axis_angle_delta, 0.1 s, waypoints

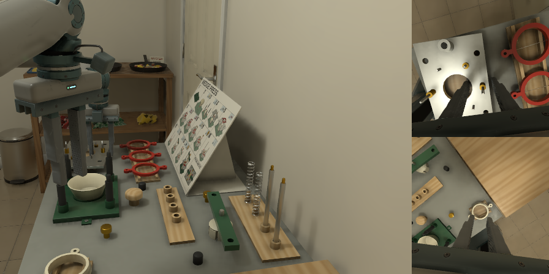R 462 -341 1047, 0 0 -100, -71 -70 0, 31. L 493 272 827, 0 0 -100, 99 -11 0, 56. Base. Camera 536 -932 1326, 25 90 -35, 97 -25 4

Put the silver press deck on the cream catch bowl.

right position: 0.0 0.0 0.0; rotation: -0.27 0.96 0.06 0.4
left position: 0.0 0.0 0.0; rotation: 0.94 0.35 0.06 0.3; gripper: 2.8
base: -0.1 0.1 0.0
